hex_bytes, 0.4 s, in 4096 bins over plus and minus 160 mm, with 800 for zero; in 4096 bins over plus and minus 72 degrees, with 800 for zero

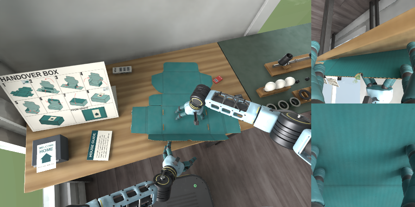R 191 813 315, 0 100 1, -100 0 -1, 112, tips 18 -67 131, 19 65 131, -19 65 131, -19 -67 131. L 125 793 118, 42 67 61, -83 0 56, 112, tips 18 66 131, 19 -66 131, -19 -66 131, -19 65 131. Base. Camera 1607, 2 91 42, 100 -2 0

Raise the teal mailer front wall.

7FE80980580080080000080080080080080C80380081580080080F80862391F91479C8EB78F000800800800800800800800800800800800800800800800
